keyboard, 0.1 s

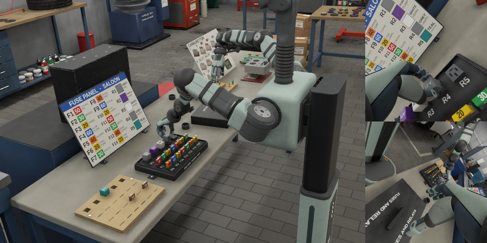R 146 724 1949, 0 100 0, -39 0 -92, 81, tips 13 -10 103, 18 89 104, 3 90 105, -11 90 102. L -129 863 1601, -2 100 0, 87 2 -49, 22, tips 14 -21 105, 20 -55 106, 6 -56 105, -8 -37 47. Base. Camera 920, -3 44 90, 100 6 0

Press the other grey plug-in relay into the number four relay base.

L> f5 s1 x16 thumb 2 -11 -13 index -1 7 -5 middle -1 7 -5 ring 0 1 1
